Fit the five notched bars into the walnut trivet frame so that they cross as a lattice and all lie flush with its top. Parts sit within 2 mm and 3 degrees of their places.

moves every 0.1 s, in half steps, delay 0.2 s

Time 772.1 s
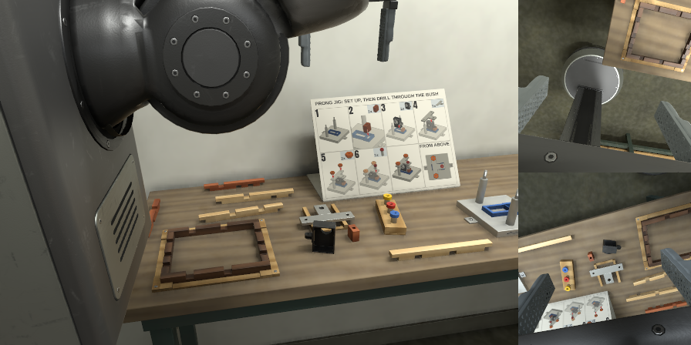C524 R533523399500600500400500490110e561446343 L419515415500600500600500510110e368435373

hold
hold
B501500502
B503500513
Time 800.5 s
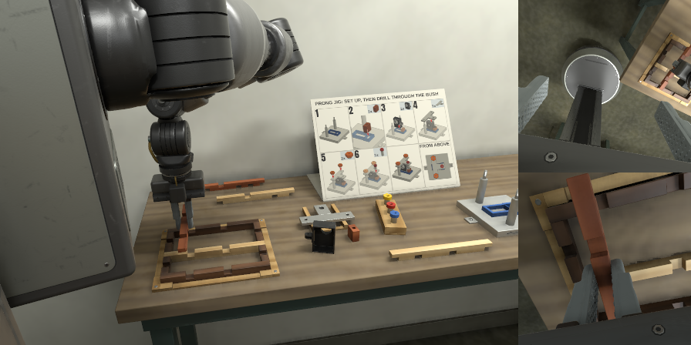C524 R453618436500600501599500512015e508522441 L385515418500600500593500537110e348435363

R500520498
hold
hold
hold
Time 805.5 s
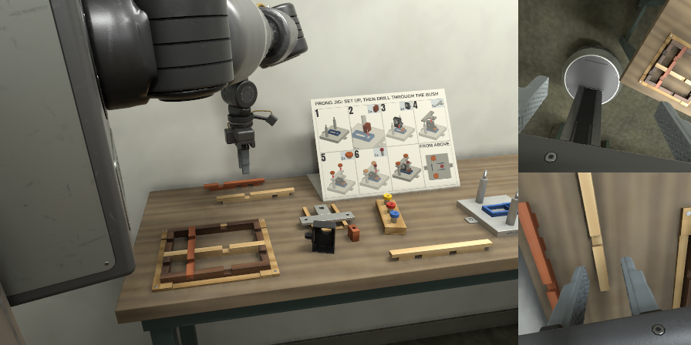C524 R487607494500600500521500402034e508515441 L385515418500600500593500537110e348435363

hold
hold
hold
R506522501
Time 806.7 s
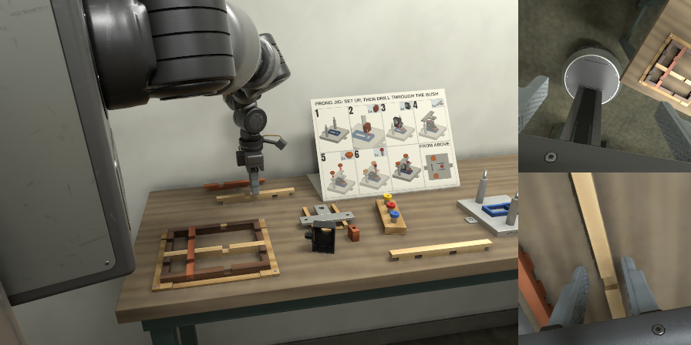C524 R493627497500600500515500401034e499529441 L385515418500600500593500537110e348435363

R500508500
R502500500
hold
hold
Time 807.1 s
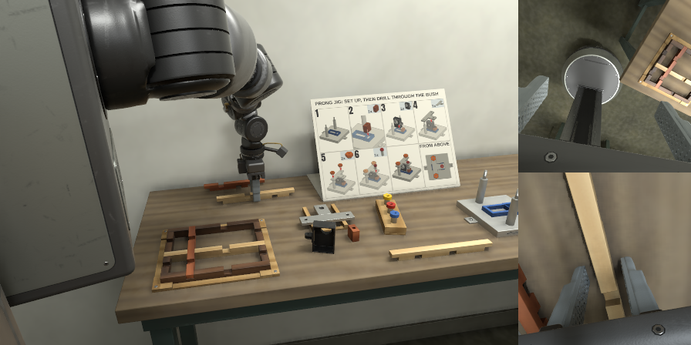C524 R493631497500600500515500401034e496533441 L385515418500600500593500537110e348435363

R500498500500500500466
hold
hold
hold
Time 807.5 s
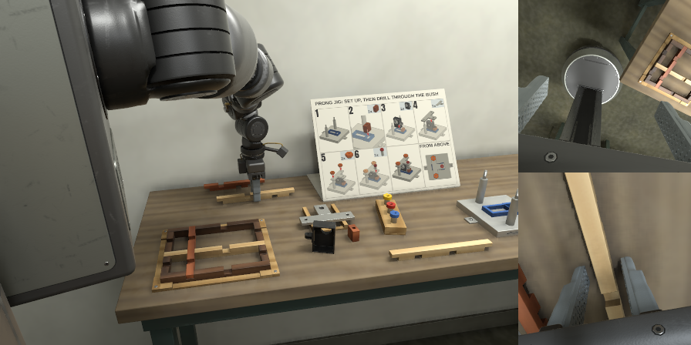C524 R493631497500600501515501401033e496533441 L385515418500600500593500537110e348435363

hold
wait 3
R498476500
R499450496500496502500
R496426485500480502500
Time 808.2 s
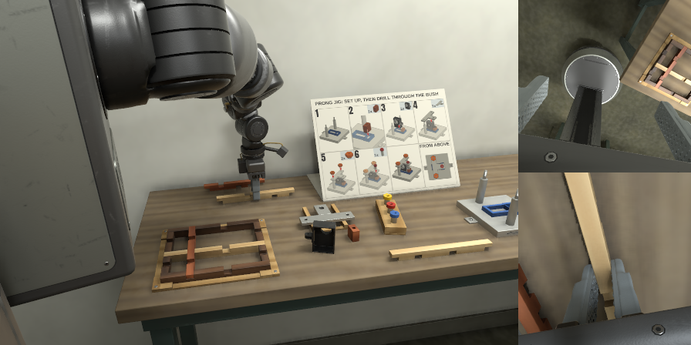C524 R493631497500600501515500401015e496533441 L385515418500600500593500537110e348435363

R492424464500462500500
R486440449500442500500
R482464438498430500500e562452484
R481482432498422500500
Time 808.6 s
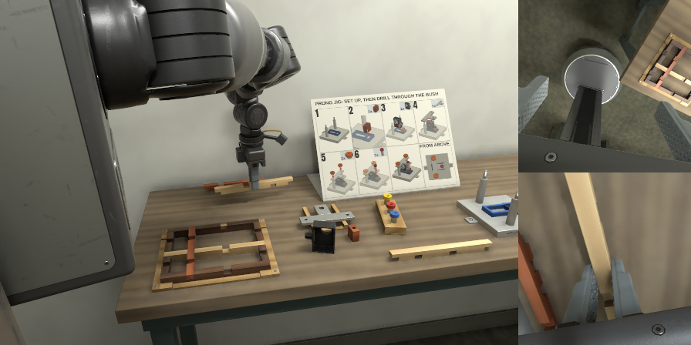C524 R492620494500600501527501404015e508523440 L385515418500600500593500537110e348435363

R479488432498422500500
R481490432498422502500
R481492432498422502500
R481494430498420500500
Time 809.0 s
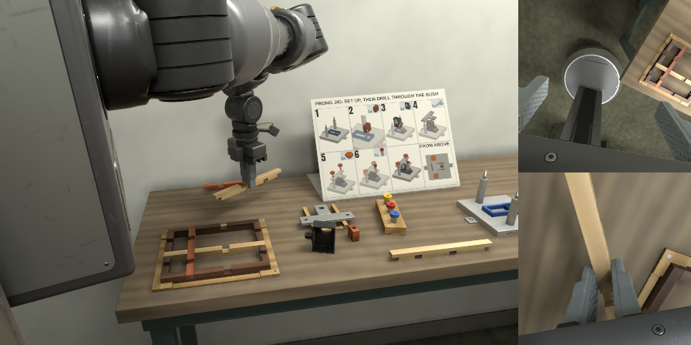C524 R489615484500600501564501423015e519516437 L385515418500600500593500537110e348435363

R481494432500422500500
R481496432500422500500e522484488
R481496432500422502500e517486493
R481498434500422502500e511486496
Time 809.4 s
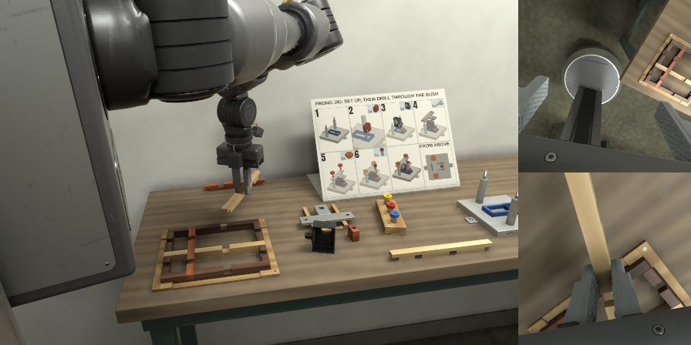C524 R486613471500600500594500465015e525513435 L385515418500600500593500537110e348435363

R481498432498422500500e507492497
R481498432498422500500
R481500432500422500500
R481502430500422500500
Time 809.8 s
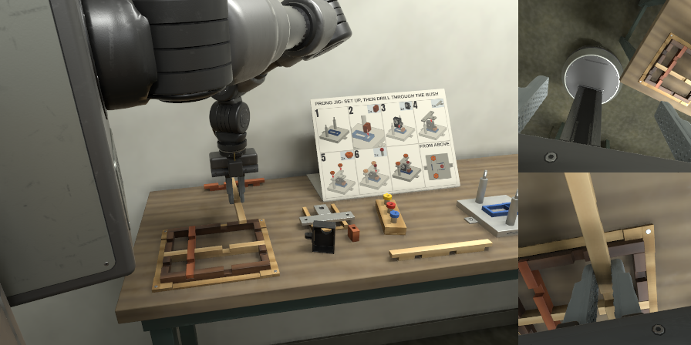C524 R481613456500600500597500523015e528510433 L385515418500600500593500537110e348435363

R481502432500422500500
R481504432498422500500
R481506432498422500500e488500508
R481508432500422500500e482504509
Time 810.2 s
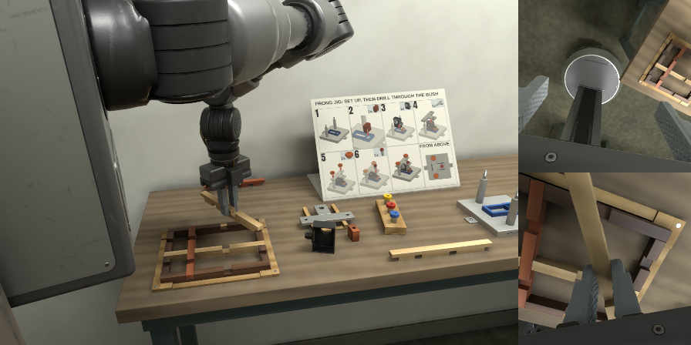C524 R478613443500600500573500568015e528511433 L385515418500600500593500537110e348435363

R481508434500422502500e480504509
R480512436500424502500
R482518440500430500500
R488534453500446500500e481544505
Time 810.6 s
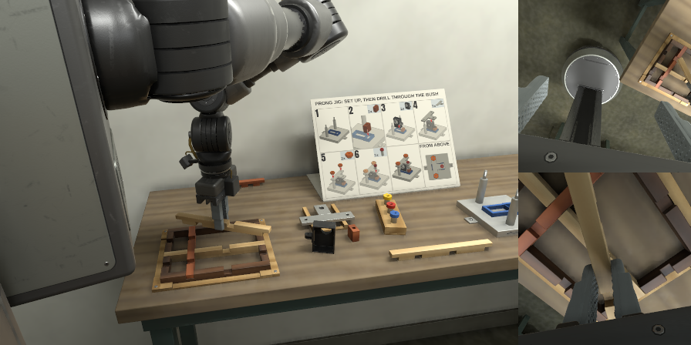C524 R474614431500600500529500596015e525511434 L385515418500600500593500537110e348435363

R490544466500462500500e490554500
R495542481498480500500
R499532494
R500520500
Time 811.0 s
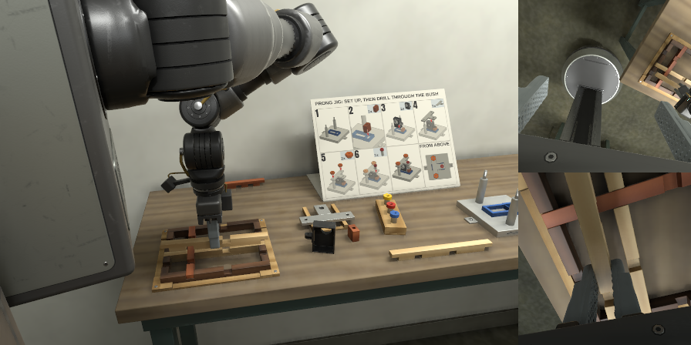C524 R471620421500600500491500600015e521518436 L385515418500600500593500537110e348435363

hold
hold
hold
hold
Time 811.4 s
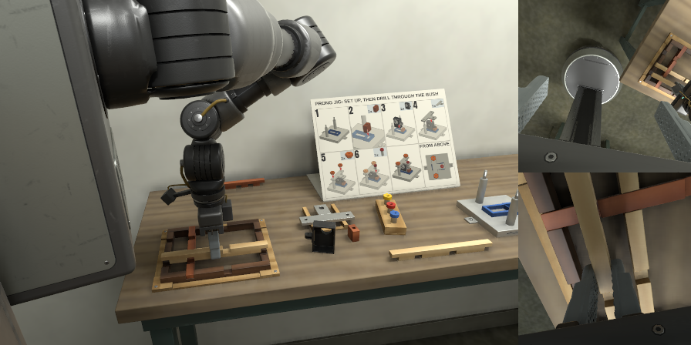C524 R471625420500600499487501599015e521522436 L385515418500600500593500537110e348435363

R500502500502500500500
R500506500
R500510498502500502500
R500512500
R500512500
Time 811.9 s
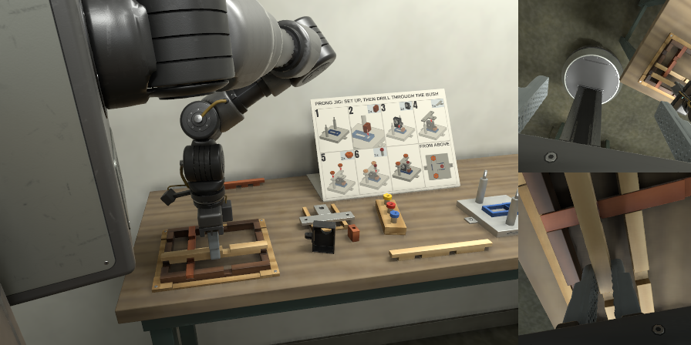C524 R471625420500600500488500599015e521522436 L385515418500600500593500537110e348435363

R502512500
R502510500
R502508500
R498504498
